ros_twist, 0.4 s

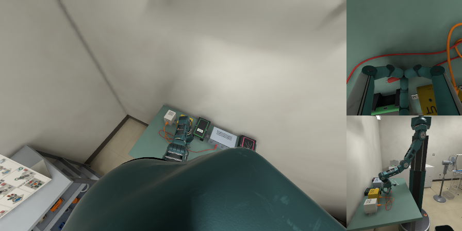R 282 -320 16, 5 -6 -100, 94 -34 6, 5, tips 0 -11 135, 8 5 135, -10 6 136. Base. Head -38 57. Camera 85 -44 896, 43 -33 -84, -61 -79 0

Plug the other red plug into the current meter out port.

twist: {linear: {x: 0.007, y: 0.052, z: 0.055}, angular: {x: 0.01, y: 0.07, z: 0.92}}
gripper: {position: 0.001}
thumb: {thumb_x: 0.000, thumb_y: 0.000, thumb_z: 0.000}
index: {index_x: -0.002, index_y: -0.002, index_z: -0.001}
middle: {middle_x: 0.000, middle_y: 0.000, middle_z: 0.000}
cmd_vel: {linear: {x: 0.000, y: 0.000}, angular: {z: 0.000}}
head: {pan: 0.00, tilt: 0.00}
